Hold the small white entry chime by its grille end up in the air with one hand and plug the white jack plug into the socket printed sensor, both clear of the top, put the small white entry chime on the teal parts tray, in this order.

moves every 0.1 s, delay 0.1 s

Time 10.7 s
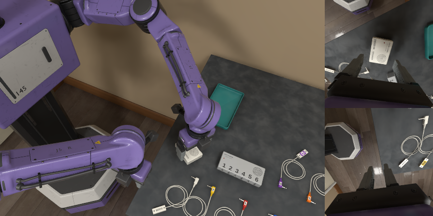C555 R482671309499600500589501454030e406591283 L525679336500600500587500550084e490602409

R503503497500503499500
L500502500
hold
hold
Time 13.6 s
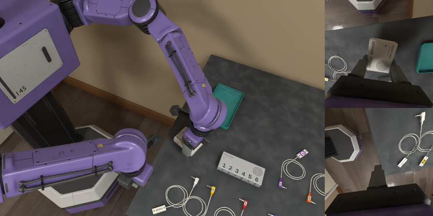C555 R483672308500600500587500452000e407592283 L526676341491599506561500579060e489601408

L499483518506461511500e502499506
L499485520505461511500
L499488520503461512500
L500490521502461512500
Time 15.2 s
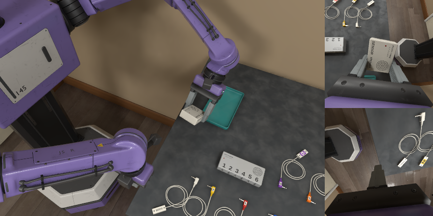C555 R483672308500600500587500452000e407592283 L528666364468583454418500557060e492593448

R513501501498500496500 L501499504
R526503504495500492500
R543506506492500487500
R555507508490500483500
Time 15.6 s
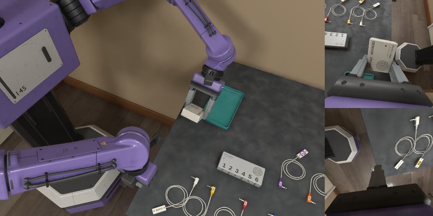C555 R489673309506600496587493452000e410593285 L528666365470582452415500553060e492593451

R564508509489500479500
R567508510488500477500
R568509509488500477500
R566510508488500477500
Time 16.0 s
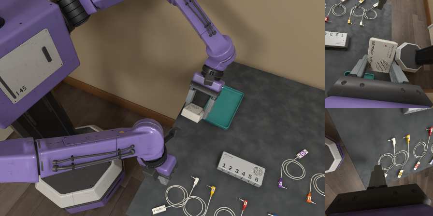C555 R509676312528595484583468454000e418597294 L528666365470582452415500553060e492593451

R561514505489500479500
R553517502490499481500
R541520498492499485500
R529522494494500490500
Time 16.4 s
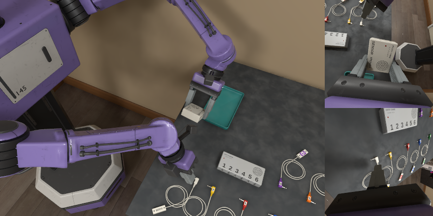C555 R527681313546585474574448459000e426606304 L528666365470582452415500553060e492593451

R519520494497500494500
R512517494
R500511500
R489506506
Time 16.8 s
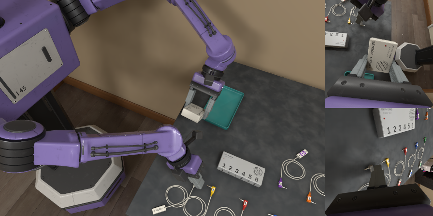C555 R531686311550582472572443460000e428612308 L528666365470582452415500553060e492593451

R480502511
R475501514
R474502514
R474502514
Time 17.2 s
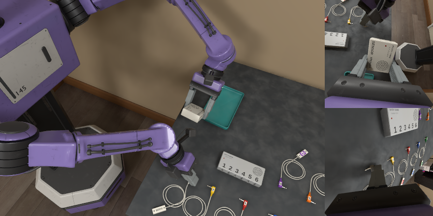C555 R525686315551581472571442460000e426607304 L528666365470582452415500553060e492593451

R474503514
R473503515
R473504515
R474503514
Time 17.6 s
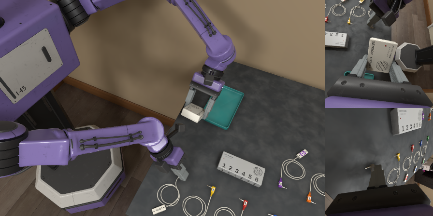C555 R517686319551581472571442460000e423602301 L528666365470582452415500553060e492593451

R481503510
R488501506
R495496503
R498491501501500503500
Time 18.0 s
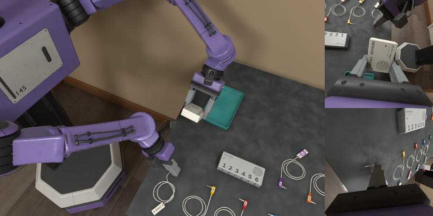C555 R513686321550582472571442460000e422599300 L528666365470582452415500553060e492593451

R499489501505500509500
R497489500509500516528
R495492500512500522500
R493494500513500524500
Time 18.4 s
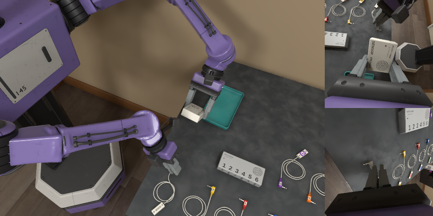C555 R512683321539589478578455456028e422599300 L528666365470582452415500553060e492593451

R491498500514500525500
R490501500514500524500
R490503500513499522500
R491504500511499518500
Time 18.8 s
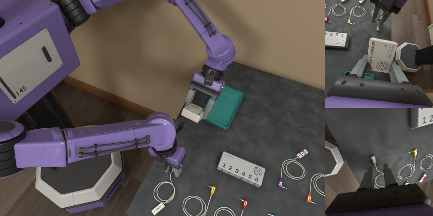C555 R509683321514599492586484452028e425605303 L528666365470582452415500553060e492593451

R493503500508499513500
R495502500505500508500
R497501500503500505500
hold
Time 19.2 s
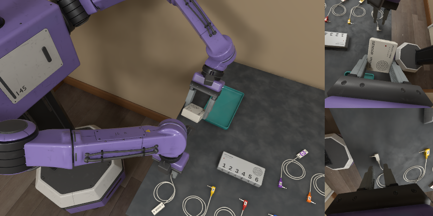C555 R507684321502600499587498451028e427608306 L528666365470582452415500553060e492593451

R499501499501500502500
hold
hold
hold
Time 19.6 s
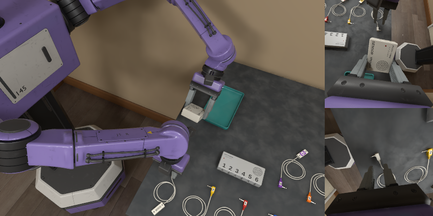C555 R507684321500600500587500451028e427609307 L528666365470582452415500553060e492593451

hold
R505501504500492500500
R510502508500486500500
R510506508500486500500
R507509506500491500496
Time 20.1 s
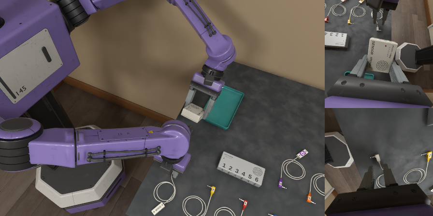C555 R509684322500600500591500459028e428611310 L528666365470582452415500553060e492593451

R503511502
R501511500500499500494
R500509499
hold
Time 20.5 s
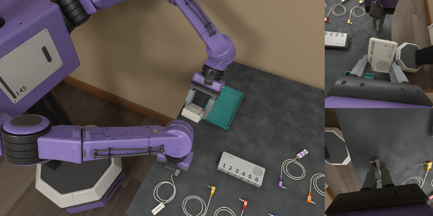C555 R510688323500600500593500464018e429614312 L528666365470582452415500553060e492593451

hold
hold
R500501500500500500482
hold
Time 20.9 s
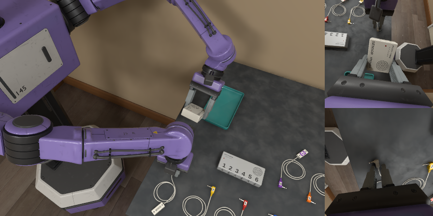C555 R510688323500600500593500464008e429615313 L528666365470582452415500553060e492593451

R500501500
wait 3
R500494500
R500487501502501499500
R502477503510505495500
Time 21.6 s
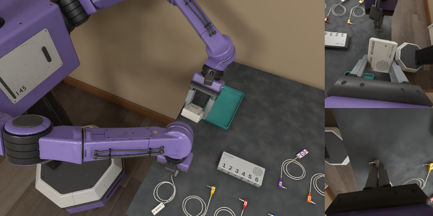C555 R510687323500600500593500464009e429614312 L528666365470582452415500553060e492593451

R504471505519509491500
R509468507527512487500
R515468509530513485500 L499499499
R522470511531514483500 L497500495500503500500
